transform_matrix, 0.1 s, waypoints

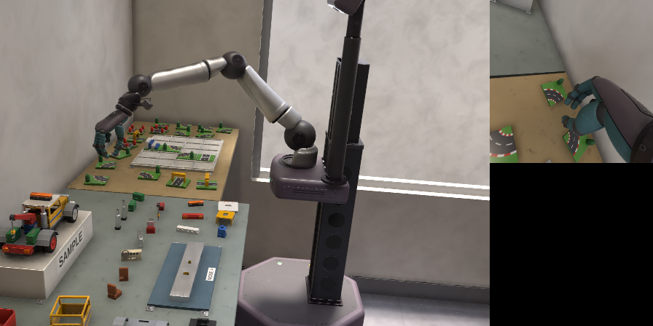R 680 262 77, 0 1 -100, 73 68 1, 19, tips 15 30 124, 24 64 125, 6 64 125, -10 40 66, -22 39 60. Base. Camera 196 1762 623, 3 -94 -34, -100 -6 6
matrix: -0.678 0.735 0.000 0.680 0.735 0.678 0.011 0.262 0.008 0.007 -1.000 0.077; gripper: 0.019; thumb: 0.015 0.030 0.124; index: 0.024 0.064 0.125; middle: 0.006 0.064 0.125; ring: -0.010 0.040 0.066; little: -0.022 0.039 0.060
base: 0.000 0.000 0.000

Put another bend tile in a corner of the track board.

matrix: -0.598 0.801 -0.002 0.718 0.801 0.598 -0.002 0.336 -0.001 -0.003 -1.000 0.065; gripper: 0.018; ring: -0.010 0.040 0.065; little: -0.021 0.039 0.059
base: 0.000 0.000 0.001
